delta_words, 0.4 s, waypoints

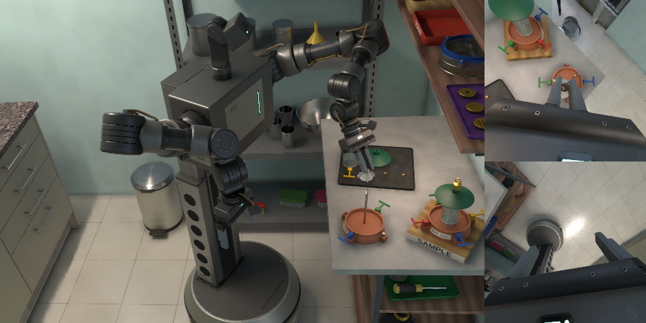R -103 1003 957, 0 100 0, -58 0 -82, 110. L 320 1079 1275, 31 80 -52, -86 0 -51, 15. Base. Camera 1321, -6 62 78, 100 9 0

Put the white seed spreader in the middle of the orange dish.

R right 1 away 1 L left 8 up 4 near 12 cw 1 close 5 B500500500
